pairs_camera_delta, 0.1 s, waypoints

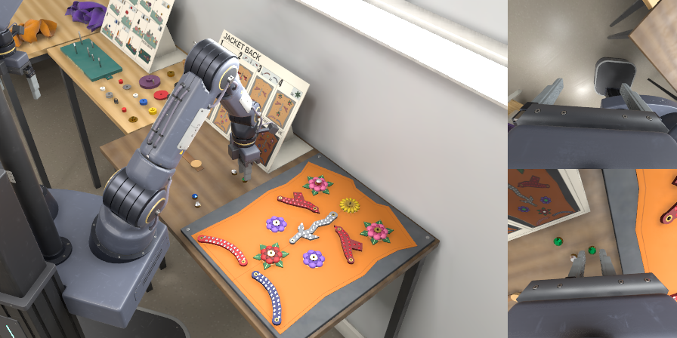R -27 11 1544, 0 74 68, 43 61 -67, 27. L -668 -222 1465, 0 74 67, 96 20 -21, 110. Base. Camera 1086, 0 -74 -68

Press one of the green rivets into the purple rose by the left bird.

R: position x=+0 y=+4 z=+4 | L: position x=+1 y=+0 z=+0 | base forward=+0 left=-1 turn_left=+0.0
